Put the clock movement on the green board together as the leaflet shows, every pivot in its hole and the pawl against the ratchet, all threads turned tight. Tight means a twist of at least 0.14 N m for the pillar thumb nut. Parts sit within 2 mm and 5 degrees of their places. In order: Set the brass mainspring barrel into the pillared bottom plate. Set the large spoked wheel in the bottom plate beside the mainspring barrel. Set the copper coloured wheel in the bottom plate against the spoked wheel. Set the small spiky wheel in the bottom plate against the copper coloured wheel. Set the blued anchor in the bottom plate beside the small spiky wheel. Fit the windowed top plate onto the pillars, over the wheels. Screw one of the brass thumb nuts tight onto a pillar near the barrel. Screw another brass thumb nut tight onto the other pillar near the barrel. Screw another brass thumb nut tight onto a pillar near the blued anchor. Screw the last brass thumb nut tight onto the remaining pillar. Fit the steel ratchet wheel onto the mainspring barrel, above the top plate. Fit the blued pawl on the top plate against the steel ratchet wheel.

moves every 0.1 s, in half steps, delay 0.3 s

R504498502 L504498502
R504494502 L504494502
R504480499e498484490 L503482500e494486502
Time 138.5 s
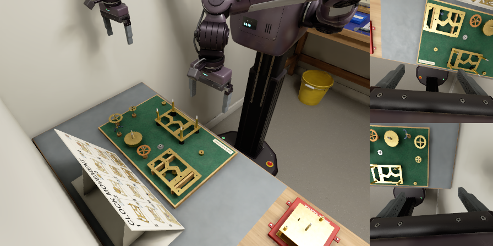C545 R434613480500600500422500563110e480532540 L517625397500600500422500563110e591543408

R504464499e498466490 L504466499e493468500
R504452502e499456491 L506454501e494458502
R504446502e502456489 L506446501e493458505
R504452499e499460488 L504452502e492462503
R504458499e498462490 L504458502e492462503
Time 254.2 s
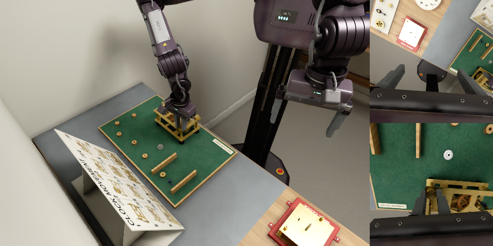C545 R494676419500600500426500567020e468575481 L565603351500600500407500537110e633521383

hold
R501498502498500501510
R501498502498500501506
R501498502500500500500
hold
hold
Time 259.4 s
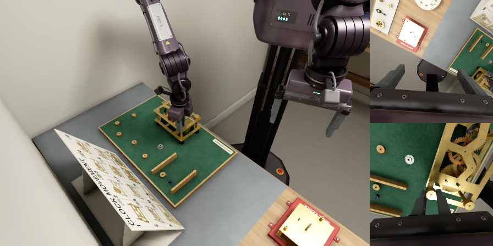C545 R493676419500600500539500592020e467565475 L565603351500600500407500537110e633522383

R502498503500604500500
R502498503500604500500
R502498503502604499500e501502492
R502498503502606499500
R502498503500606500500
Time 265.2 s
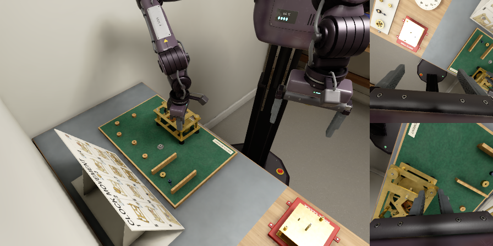C545 R494673419500600501488501401026e467571480 L565603351500600500407500537110e633521383

R503498500498424501500
R503498500500466500500
hold
hold
R501498502498500501485
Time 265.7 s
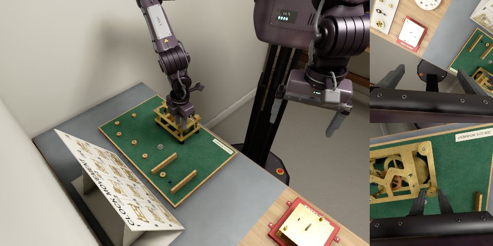C545 R494673419500600500567500425026e467570479 L565603351500600500407500537110e633521383

hold
hold
hold
hold
R504504502
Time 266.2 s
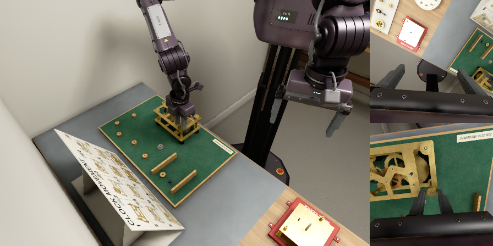C545 R493673418500600500568500426026e467570479 L565603351500600500407500537110e633521383

R504510502
R501512502
R501512502
R501516502500520500500
R501518502502550499500
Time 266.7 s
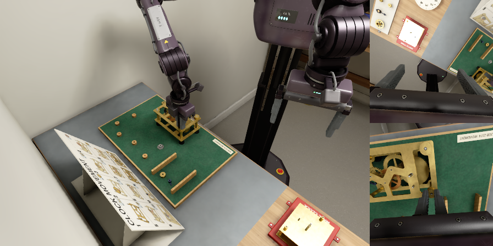C545 R494674419500600500568500426011e467570479 L565603351500600500407500537110e633521383

R501518502502566499500
R501520502500570500500
R501520502500572500500
R501520502500572500500
R501518502500572500500
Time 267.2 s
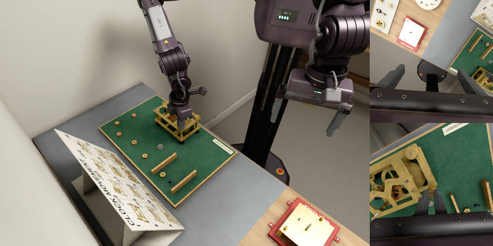C545 R494674419500600500536500407011e468571479 L566603351500600500407500537110e633522383

R501518502500572500500
R501518502500574500500
R501520502500574500500
R502518503500572500500
R502518503500572500500
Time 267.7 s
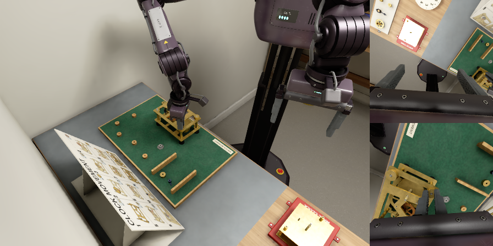C545 R494674418500600500469500405011e468573479 L566603351500600500407500537110e632522383

R502520503500572500500
R502520503500572500500
R502520503500572500500
R502518503500572500500
R502520503500572500500
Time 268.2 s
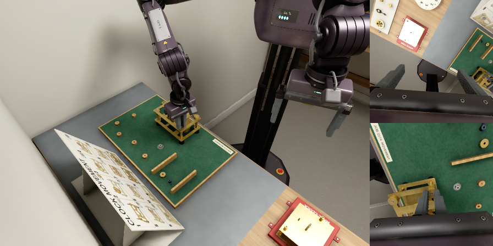C545 R494674418500600500416500446011e468575480 L566603351500600500407500537110e633522383

R502520503500572500500
R502520503500574500500
R502520503500574500500
R501520502500572500500
R501518502500572500500
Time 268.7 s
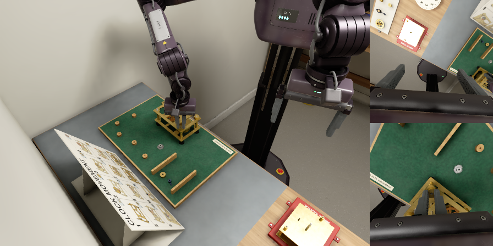C545 R494674418500600500401500511011e468577481 L566603351500600500407500537110e633522383

R502518503500554500500
R502518503500526500500
hold
hold
R498482494500502500515
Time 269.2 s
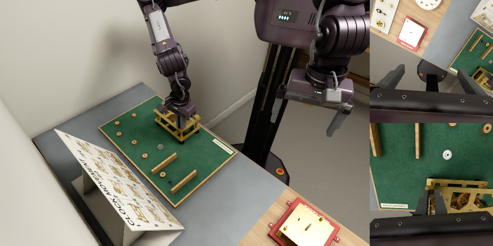C545 R494674418500600500422500563011e468578482 L566603351500600500407500537110e633522383

R493464483500496500500
R484462455500468500500
R476472434500438500500e505490441
R471482420500426500500e509484425
R467492411498424501500e516490418
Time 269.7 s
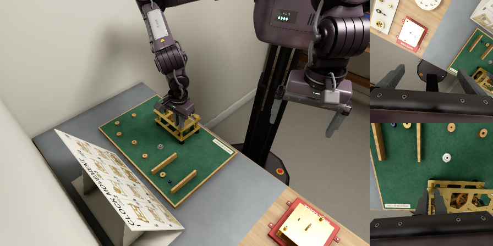C545 R492670415500600501420500560011e468578481 L565603351500600500407500537110e633522383

R466504409498422501500
R465518415498422501500
R470540426498424501500
R477558438498424501500
R484570460500422503500
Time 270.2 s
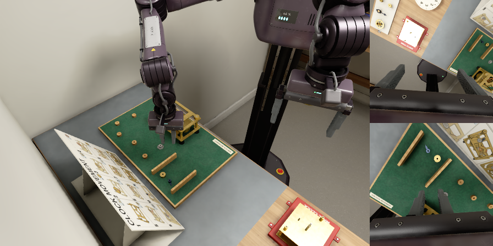C545 R482668391500600500400500492026e472575463 L565603351500600500407500537110e633521383

R492572479500422503500
R500560493498422501500
R501544502498428501500e523510470
R502522503500456500500
R504504502
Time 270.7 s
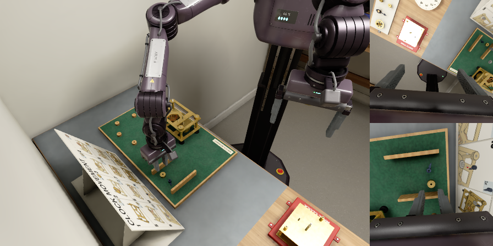C545 R477685378500600501432500427026e482580445 L565603351500600500407500537110e633521383

hold
R502498503498500501500
hold
hold
R506504501
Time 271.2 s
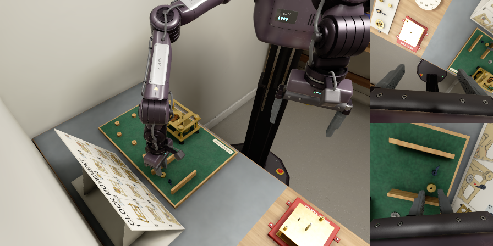C545 R477690378500600500454501411026e484581442 L565603351500600500407500537110e633521383

R507512500
R507522503
R505530504
R504526502500498500500
R504516502
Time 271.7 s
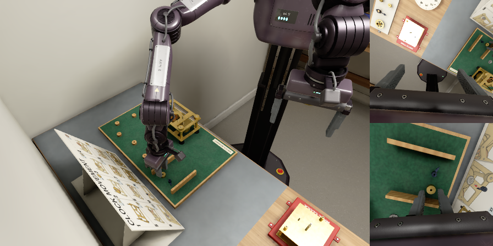C545 R477691378500600500454500411026e485582442 L565603351500600500407500537110e633521383

hold
hold
R502498503
hold
hold
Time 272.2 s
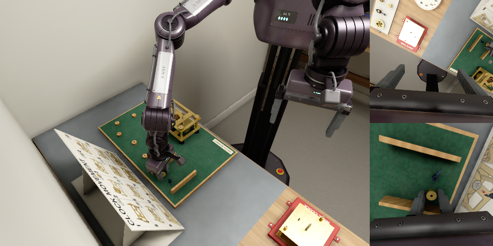C545 R477697378500600500455500411026e488586440 L565603351500600500407500537110e633521383

hold
R502496503500500500474
hold
hold
R504498502
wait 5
